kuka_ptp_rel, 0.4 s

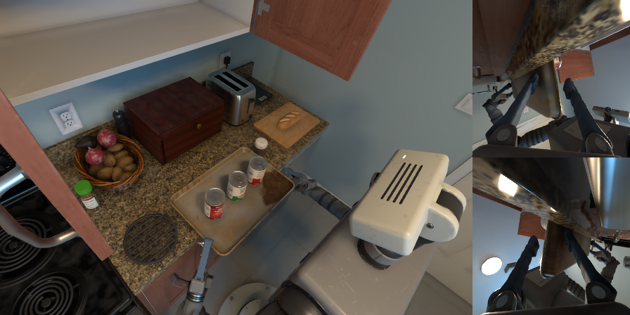R joints -13 27 6 85 -54 100 -54, 401 -284 927, 37 73 57, 26 51 -82, 58. L joints -23 0 10 104 -72 89 -50, 364 142 928, 48 -66 58, -35 46 82, 58. Camera 112 377 1768, 43 -51 -75, -66 -74 12

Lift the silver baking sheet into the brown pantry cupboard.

R: PTP_REL {A1 -0.22, A2 -0.01, A3 0.00, A4 0.39, A5 0.18, A6 -0.59, A7 0.60}
R: GRIP(18.2)
L: PTP_REL {A1 -0.10, A2 -0.11, A3 -0.01, A4 0.18, A5 0.04, A6 -0.47, A7 0.55}
L: GRIP(17.5)
